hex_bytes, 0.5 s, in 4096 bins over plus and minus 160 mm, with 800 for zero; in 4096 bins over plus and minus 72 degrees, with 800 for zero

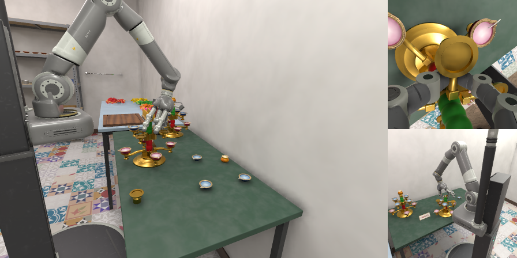R -166 280 907, -18 94 -28, -21 -32 -92, 5, tips 0 -14 175, 30 103 173, 0 13 178, -30 95 176. Base. Camera 455, 1 28 96, 100 -5 0

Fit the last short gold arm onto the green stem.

8057D9878800800800FFF800800800800800800800800800800800800800800800
